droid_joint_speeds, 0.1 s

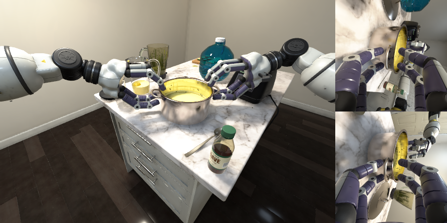R joints 80 63 -61 93 137 -71 -56, 729 -324 123, 11 89 -45, 5 44 89, 47, tips 29 -37 234, 29 36 235, -29 35 234, -29 -37 235. L joints 108 37 -102 98 -29 34 -54, 732 -56 120, 7 -91 -42, 3 -42 91, 47, tips 29 36 234, 29 -37 234, -29 -38 234, -29 35 234. Torso joints 445. Camera 164 -14 415, 80 -13 -58, -16 -99 0

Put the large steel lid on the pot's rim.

[0.08, 0.03, 0.07, -0.17, 0.02, -0.26, 0.01, 0.77, 0.000, 0.000, 0.000, 0.000, 0.000, 0.000, 0.000, 0.000, 0.000, 0.000, 0.000, 0.000, 0.05, 0.22, 0.07, 0.04, 0.01, 0.21, -0.01, 0.76, 0.000, 0.000, 0.000, 0.000, 0.000, 0.000, 0.000, 0.000, 0.000, 0.000, 0.010, -0.003, 0.000]
